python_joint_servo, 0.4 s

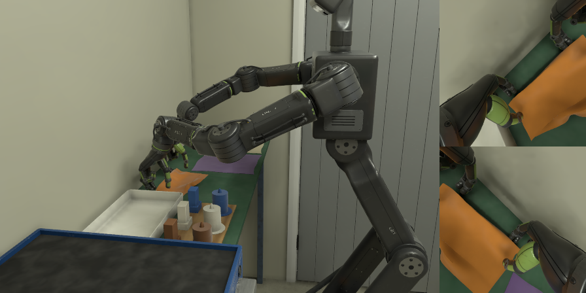R joints 84 21 -106 67 75 -56 48, 592 -107 33, -28 -4 -96, 95 11 -28, 45, tips 15 17 124, 24 77 126, 7 77 126, -10 40 66, -21 39 59. L joints 63 17 -68 65 49 -71 35, 600 84 32, -25 3 -97, -95 17 25, 46, tips 15 -17 125, 24 -77 125, 6 -77 126, -10 -40 66, -21 -39 60. Torso joints 479. Base. Camera 150 1289 532, 19 -94 -28, -98 -19 -2
right.servo_j([1.461, 0.365, -1.852, 1.173, 1.315, -0.975, 0.831])
right.gripper.move(0.045)
right.move_thumb(0.015, 0.017, 0.124)
right.move_index(0.024, 0.077, 0.126)
right.move_middle(0.007, 0.077, 0.126)
right.move_ring(-0.010, 0.040, 0.066)
right.move_little(-0.021, 0.039, 0.059)
left.servo_j([1.103, 0.300, -1.180, 1.135, 0.853, -1.247, 0.604])
left.gripper.move(0.046)
left.move_thumb(0.015, -0.017, 0.125)
left.move_index(0.024, -0.077, 0.125)
left.move_middle(0.006, -0.077, 0.126)
left.move_ring(-0.010, -0.040, 0.066)
left.move_little(-0.021, -0.039, 0.060)
torso.move(0.479)
base.move(0.000, 0.000, 0.000)

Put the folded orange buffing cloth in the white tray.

right.servo_j([1.451, 0.408, -1.885, 1.275, 1.093, -0.862, 1.022])
right.gripper.move(0.055)
right.move_thumb(0.015, 0.012, 0.124)
right.move_index(0.024, 0.082, 0.126)
right.move_middle(0.007, 0.082, 0.126)
right.move_ring(-0.010, 0.041, 0.066)
left.servo_j([1.058, 0.380, -1.223, 1.285, 0.731, -1.134, 0.730])
left.gripper.move(0.047)
left.move_thumb(0.015, -0.016, 0.125)
left.move_index(0.024, -0.078, 0.125)
left.move_middle(0.006, -0.078, 0.126)
